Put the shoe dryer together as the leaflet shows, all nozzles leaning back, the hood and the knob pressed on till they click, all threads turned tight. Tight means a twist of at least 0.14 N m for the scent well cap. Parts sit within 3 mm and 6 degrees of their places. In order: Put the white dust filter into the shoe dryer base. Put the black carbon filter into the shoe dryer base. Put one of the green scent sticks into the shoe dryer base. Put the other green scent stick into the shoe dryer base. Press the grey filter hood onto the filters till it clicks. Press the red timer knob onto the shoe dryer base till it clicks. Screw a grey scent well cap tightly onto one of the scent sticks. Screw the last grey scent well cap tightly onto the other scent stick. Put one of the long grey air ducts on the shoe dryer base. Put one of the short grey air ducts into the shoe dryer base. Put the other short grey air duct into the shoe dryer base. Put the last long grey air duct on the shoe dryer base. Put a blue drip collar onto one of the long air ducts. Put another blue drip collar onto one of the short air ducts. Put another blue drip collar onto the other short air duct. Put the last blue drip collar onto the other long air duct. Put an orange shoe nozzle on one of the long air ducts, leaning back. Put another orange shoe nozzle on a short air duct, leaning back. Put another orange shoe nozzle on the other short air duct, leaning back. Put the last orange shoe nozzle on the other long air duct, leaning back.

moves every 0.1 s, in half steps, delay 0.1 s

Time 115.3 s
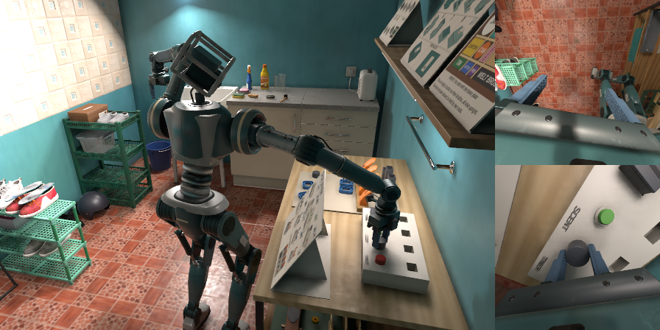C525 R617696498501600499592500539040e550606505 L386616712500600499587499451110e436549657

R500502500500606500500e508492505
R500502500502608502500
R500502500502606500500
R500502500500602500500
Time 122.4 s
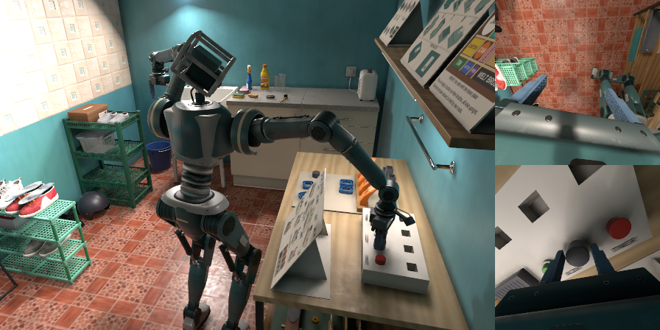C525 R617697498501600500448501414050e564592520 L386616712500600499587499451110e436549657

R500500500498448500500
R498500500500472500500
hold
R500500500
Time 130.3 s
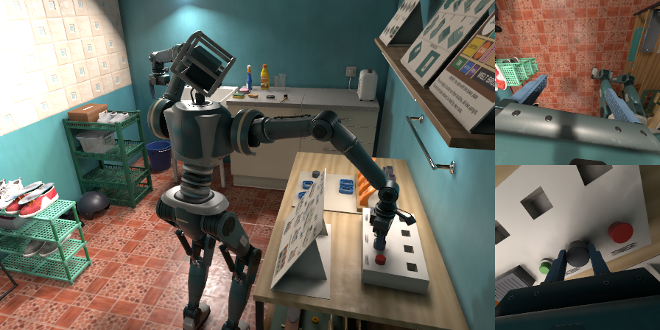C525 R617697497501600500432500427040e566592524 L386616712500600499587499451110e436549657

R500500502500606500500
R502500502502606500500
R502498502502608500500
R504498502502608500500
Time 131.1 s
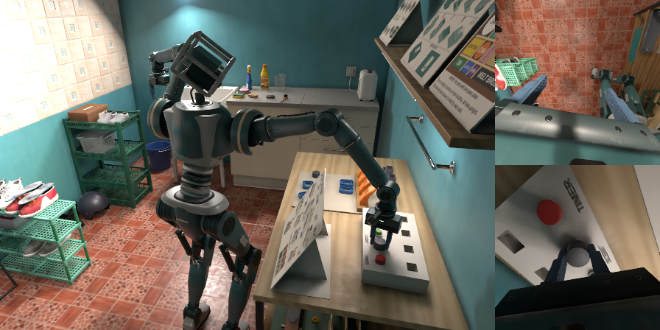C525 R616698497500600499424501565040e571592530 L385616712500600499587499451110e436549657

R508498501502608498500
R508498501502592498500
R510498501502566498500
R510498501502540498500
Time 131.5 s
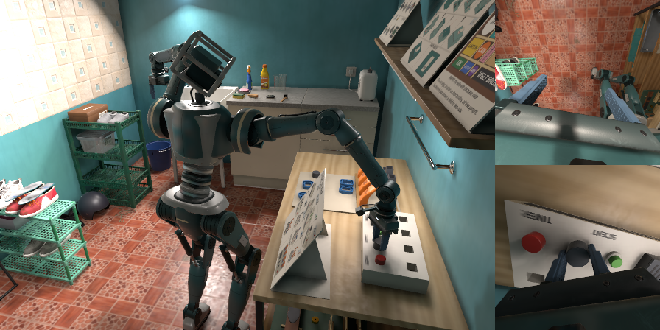C525 R616698498500600499491501600040e573592534 L385616712500600499587499451110e436549657

R510498501502522498500
hold
hold
R500502500500498500500
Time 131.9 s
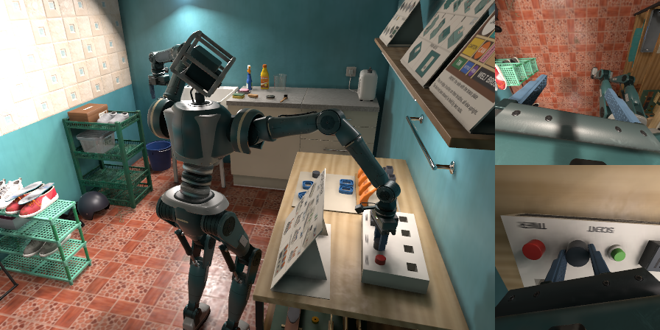C525 R616698498500600499500501600040e574593534 L385616712500600499587499451110e436549657

hold
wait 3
R500502500500500500510
R500502500500500500509
hold
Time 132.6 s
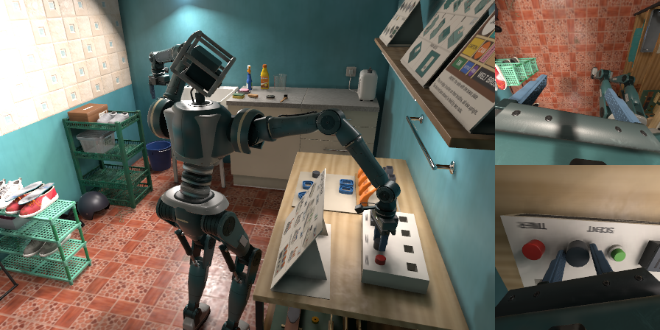C525 R616698498500600500500500600050e574593534 L386616712500600499587499451110e436549657

hold
R500490500
R500476500
R500460502500496500500
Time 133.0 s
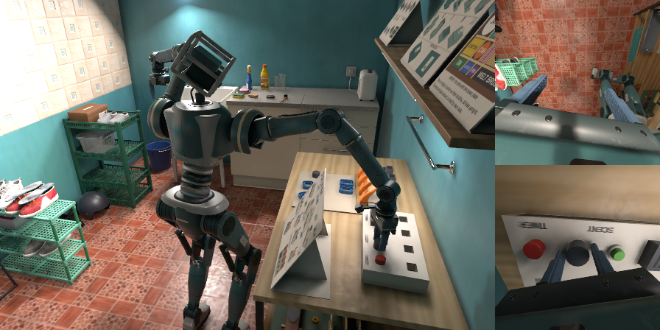C525 R616697498500600499500501600049e573592535 L386616712500600499587499451110e436549657

R500444506500492500500
R496450522500472500500
R491474545500442500500
R491494561500424502503
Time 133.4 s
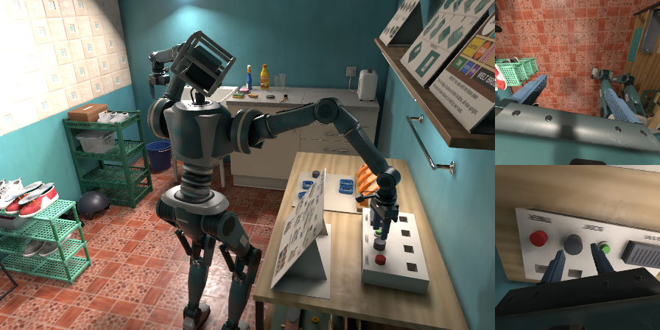C525 R615686503500600499476501597049e570581538 L385616712500600499587499451110e436549657

R491500565500418500500
R489500565500416500500
R489498567500414500500
R489498565500416500500
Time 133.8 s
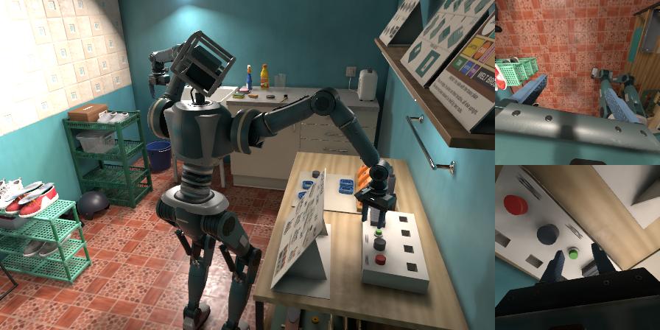C525 R614686516500600499427501569052e568576539 L386616712500600499587499451110e436549657

R489500565500418502500
R491500565500418502503
R491500563502418500500e490488495
R489500565502416500500e489490493
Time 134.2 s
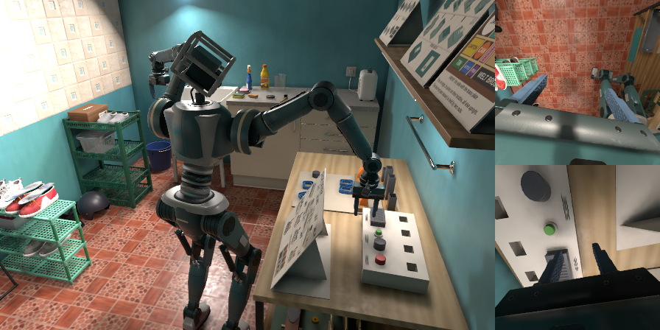C525 R611686532500600499400500503055e565571540 L386616712500600499587499451110e436549657

R489500565500418500500e494492498
R491500565500418500500e496494502
R491500565500418500500
R489500563500418502500
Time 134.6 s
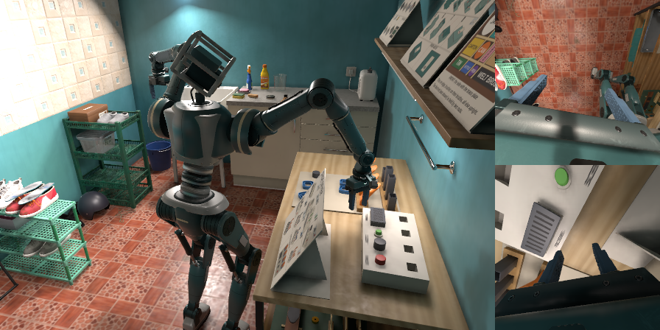C525 R609686547501600499418500442055e565570540 L386616712500600499587499451110e436549657

R489498563500418502500
R490500557502428500503
R492500549502440500500
R495500537500454500500
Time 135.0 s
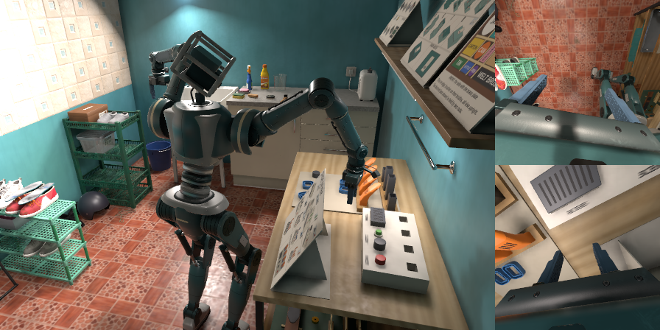C525 R607686559501600500461500408058e565570541 L386616712500600499587499451110e436549657

R496500522500470500500
R497500512500486500500
hold
hold
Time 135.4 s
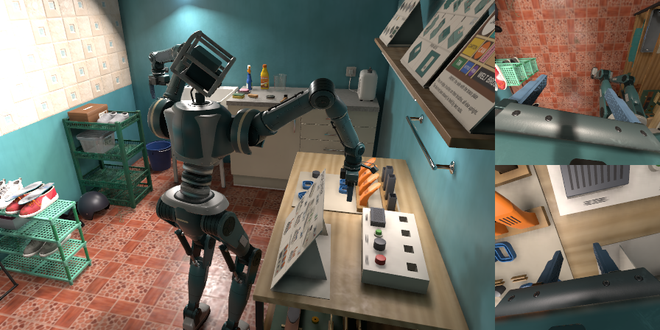C525 R606686563501600500475500403058e566570542 L386616712500600499587499451110e436549657

hold
Re499508484
Re495516466
Re495522460
Re493526458
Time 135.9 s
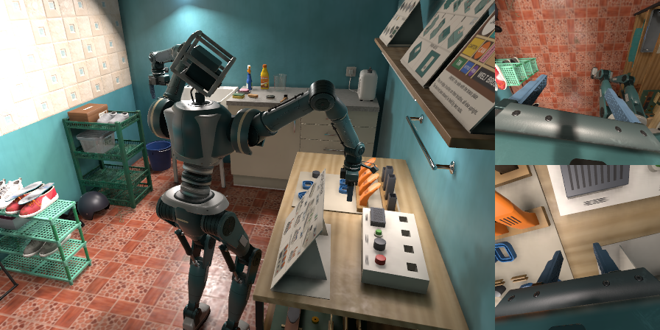C525 R606685563501600500475500403058e565572538 L386616712500600499587499451110e436549657

R500502500500500502500e493528460
Re493528462
Re493530460
R500500500e491532461
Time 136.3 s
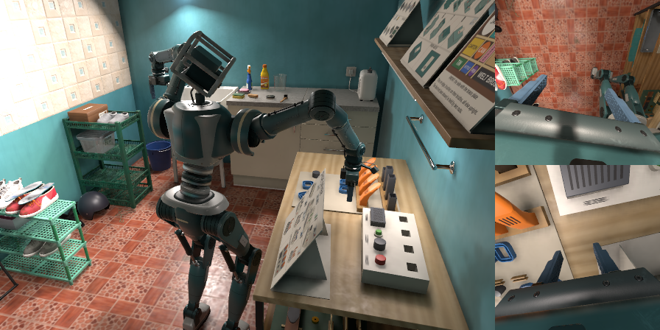C525 R606686563500600500475500403058e564578529 L386616712500600499587499451110e436549657

Re491532467
Re492532469
Re492534471
Re492534473
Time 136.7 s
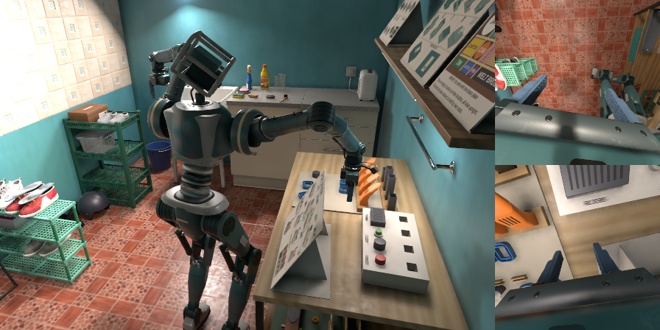C525 R606685563500600500475500403058e561587520 L386616712500600499587499451110e436549657

R498502500e492534475
Re492534477
Re492536479
Re492536481
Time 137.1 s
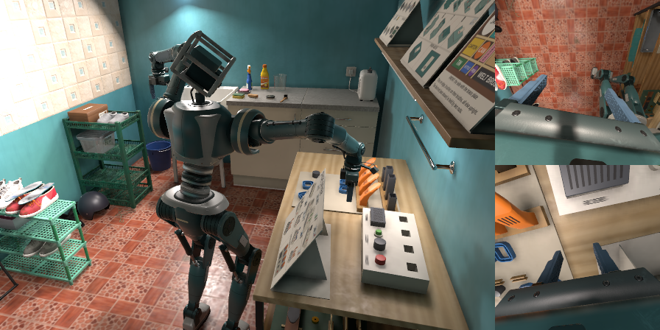C525 R606686563500600500475500403058e560595515 L386616712500600499587499451110e436549657

R500500500500498500500e493536483
Re493536485
Re493534487
R500502500e493538487
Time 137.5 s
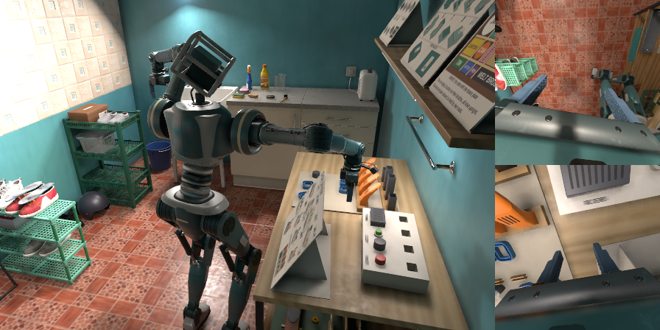C525 R606686563500600500476500403058e558603511 L386616712500600499587499451110e436550657

Re493530489
hold
hold
hold
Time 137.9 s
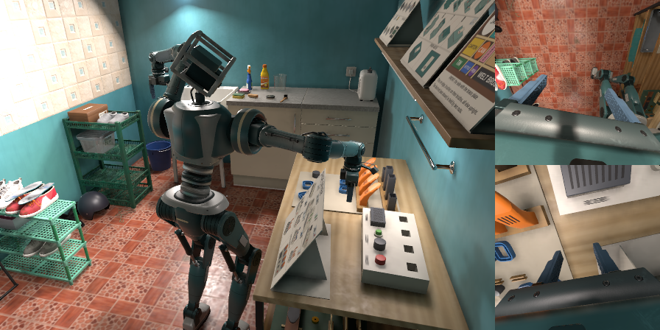C525 R606686563501600500476500403058e558607510 L386616712500600499587499451110e436549657

R495502518
R493504541
R489506571
R487508593
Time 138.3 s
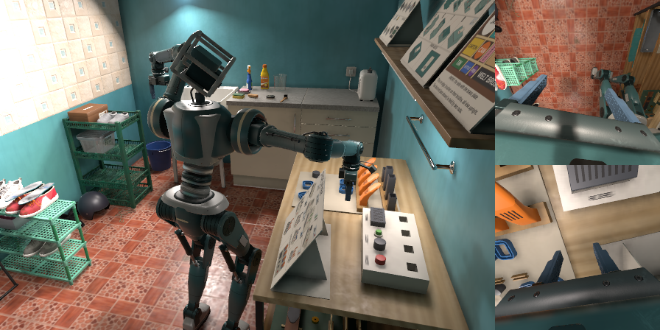C525 R606686567500600500476500403058e560607512 L386616712500600499587499451110e436549657

R484510606
R484510608
R484510608
R484510606
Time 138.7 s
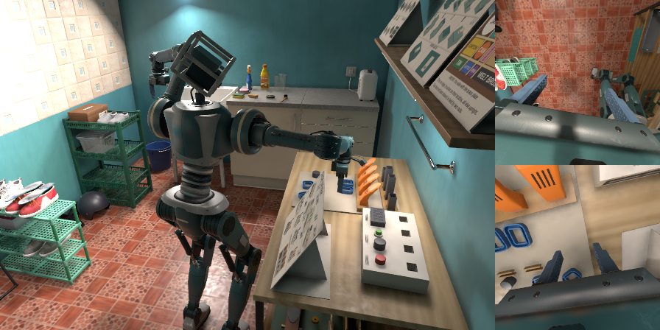C525 R602688592500600500475500403058e573612528 L386616712500600499587499451110e436549657

R484510606
R486510607
R486510607
R484510608e526516596
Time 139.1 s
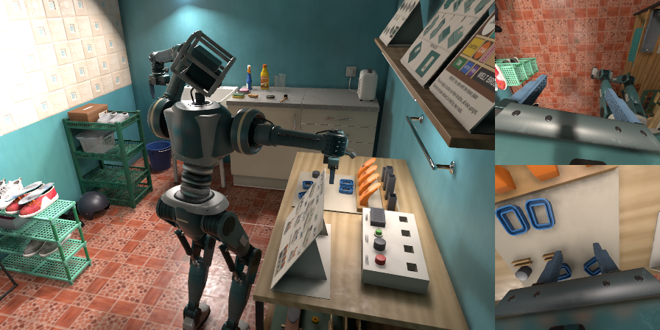C525 R598691613500600500475500403058e580617542 L386616712500600499587499451110e436549657

R484508608e518516597
R486508605e509520596
R484512606e502520600
R484510608e496514603
